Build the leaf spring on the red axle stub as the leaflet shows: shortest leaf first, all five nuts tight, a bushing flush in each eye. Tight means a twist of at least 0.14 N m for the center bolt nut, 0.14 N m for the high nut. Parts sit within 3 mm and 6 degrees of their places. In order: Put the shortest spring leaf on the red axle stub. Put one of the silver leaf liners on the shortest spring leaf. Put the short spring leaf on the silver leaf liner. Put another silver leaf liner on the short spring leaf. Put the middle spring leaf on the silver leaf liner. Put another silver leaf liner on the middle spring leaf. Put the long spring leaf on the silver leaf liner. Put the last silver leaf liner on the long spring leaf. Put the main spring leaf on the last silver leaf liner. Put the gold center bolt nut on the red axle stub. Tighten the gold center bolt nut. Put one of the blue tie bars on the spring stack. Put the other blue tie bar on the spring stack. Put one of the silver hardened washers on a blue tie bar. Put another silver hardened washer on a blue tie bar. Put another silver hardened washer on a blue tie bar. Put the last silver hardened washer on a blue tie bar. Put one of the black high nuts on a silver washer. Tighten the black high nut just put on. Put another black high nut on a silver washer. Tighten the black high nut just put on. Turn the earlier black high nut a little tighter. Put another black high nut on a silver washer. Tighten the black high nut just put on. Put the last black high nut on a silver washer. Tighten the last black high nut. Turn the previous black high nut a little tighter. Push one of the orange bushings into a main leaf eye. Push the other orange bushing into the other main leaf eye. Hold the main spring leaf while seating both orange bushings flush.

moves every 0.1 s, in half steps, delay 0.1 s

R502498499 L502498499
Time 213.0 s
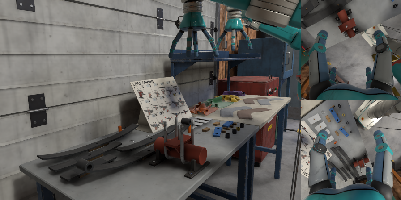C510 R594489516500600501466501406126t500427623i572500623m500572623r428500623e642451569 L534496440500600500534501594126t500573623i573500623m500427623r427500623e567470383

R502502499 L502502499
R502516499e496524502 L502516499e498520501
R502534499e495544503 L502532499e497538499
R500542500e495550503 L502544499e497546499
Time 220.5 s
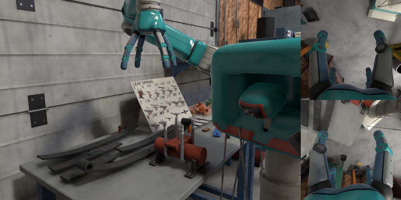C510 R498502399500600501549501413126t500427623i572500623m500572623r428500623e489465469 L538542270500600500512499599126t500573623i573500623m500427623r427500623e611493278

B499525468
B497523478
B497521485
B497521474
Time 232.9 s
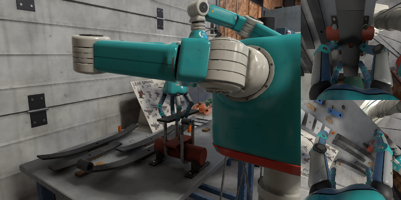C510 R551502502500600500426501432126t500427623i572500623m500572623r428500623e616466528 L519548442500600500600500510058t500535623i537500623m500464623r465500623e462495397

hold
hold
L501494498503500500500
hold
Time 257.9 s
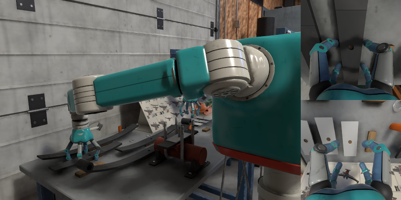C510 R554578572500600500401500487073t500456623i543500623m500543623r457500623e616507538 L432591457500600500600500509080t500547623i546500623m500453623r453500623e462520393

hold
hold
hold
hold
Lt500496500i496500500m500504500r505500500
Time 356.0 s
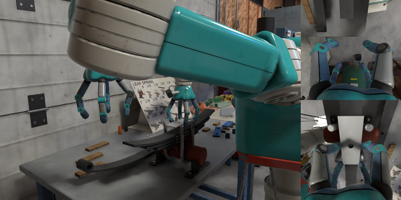C510 R527555453499600499490501600062t500462623i538500623m500538623r463500623e561502518 L472529380500600500600500509077t500545623i545500623m500455623r455500623e491491312

Ri493499499r508499498
Ri493499499r508499498
R502496499i492499499r507499499
R500500497i492499499r507499499
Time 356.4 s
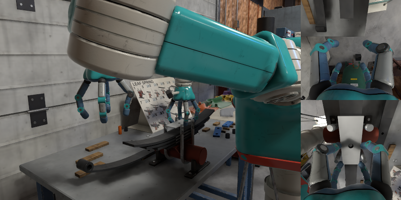C510 R527555453499600499490501600062t500462623i538500623m500538623r463500623e561502518 L472529380500600500600500509077t500545623i545500623m500455623r455500623e491491312

R500502497i492499499r507499499
R503502500i493499499r508499499
R506500501i493499499r508499499
R503500500i493499499r508499499
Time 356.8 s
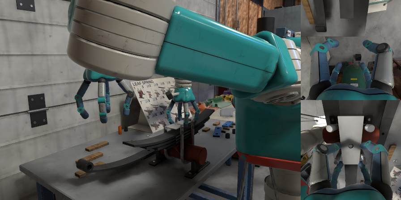C510 R527556453499600499490501600062t500462623i538500623m500538623r463500623e561503518 L472529380500600500600500509077t500545623i545500623m500455623r455500623e491491312

R500502497i492498499r508499499
R500504497i492498498r508498498
R502504499i492498498r508498498
R502502499i492498498r507498498
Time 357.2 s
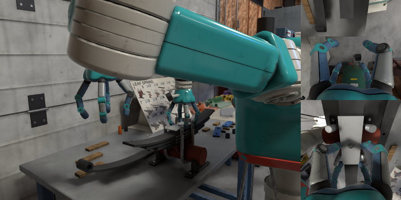C510 R527557453499600499490501600062t500462623i538500623m500538623r463500623e561504518 L472529380500600500600500509077t500545623i545500623m500455623r455500623e491491312

R502498499i493498499r507498499
Ri493498499r507498499
Ri493498499r508498499
Ri492498499r508498499
R502502499i492498499r508498499
R502508499i492498499r507498499
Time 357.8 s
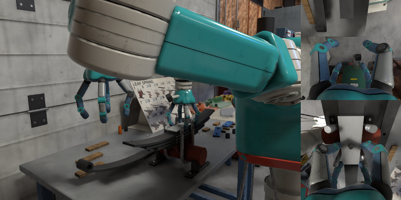C510 R527558453499600499490501600062t500462623i538500623m500538623r463500623e561504518 L472529380500600500600500509077t500545623i545500623m500455623r455500623e491491312

R502508499i492498498r507498498
R500504500i492498498r508498498
R502502499i492498498r507498498
Ri493498499r507498499
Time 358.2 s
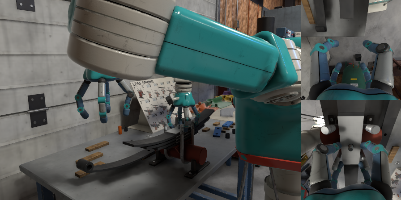C510 R527560453499600499490501600062t500462623i537500623m500538623r463500623e561505518 L472529380500600500600500509077t500545623i545500623m500455623r455500623e491491312

Ri493498499r507498499
Ri493498499r507498499
Rt500504499i494499499m500495499r505499499 Lt500501500i502500500m500498500r498500500
Rt500501500i498500500m500498500r502500500
Rt500499500i501500500m500501500r499500500
Rt500498500i502500500m500502500r498500500 Lt500501500
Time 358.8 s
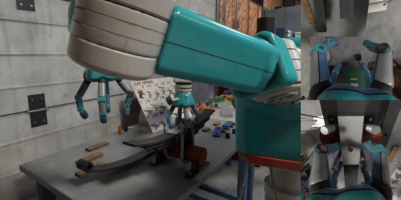C510 R527560453499600499490501600064t500462623i539500623m500539623r462500623e561505518 L472529380500600500600500509079t500546623i546500623m500454623r454500623e491491312

Rt500497500i503500500m500503500r497500500
Rt500496500i504500500m500504500r496500500
hold
hold
R501492502
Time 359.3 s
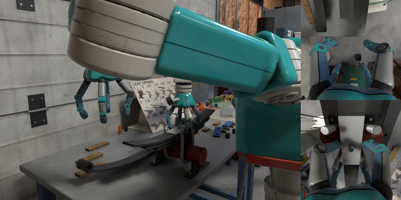C510 R527560453499600499490501600072t500458623i543500623m500543623r458500623e561506518 L472529380500600500600500509080t500547623i546500623m500453623r453500623e491491312

R501472502r499500500
R500452503500506500500
R499440516500532497500
R499438534502560496500 L502498503
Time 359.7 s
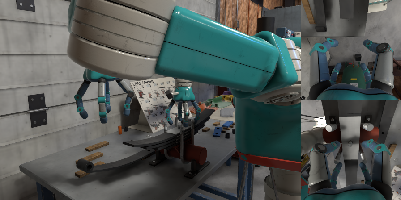C510 R527554453499600499495501600073t500457623i543500623m500543623r458500623e561503518 L472529380500600500600500509080t500547623i546500623m500453623r453500623e491491312

R495454549505580496500 L507504525
R496478556506592495500 L513512553
R495498559508596497500 L519520584
R496512556506594498500 L525528607
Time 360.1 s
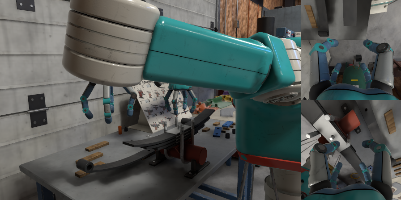C510 R526547466502600503563497578073t500457623i543500623m500543623r457500623e566496524 L474533391500600500600500509080t500547623i546500623m500453623r453500623e485495321

R497524555507596499500 L529532619
R496528554509596498500 L530532621
R496530551510596500500 L529534619
R496532551511594501500 L528538618
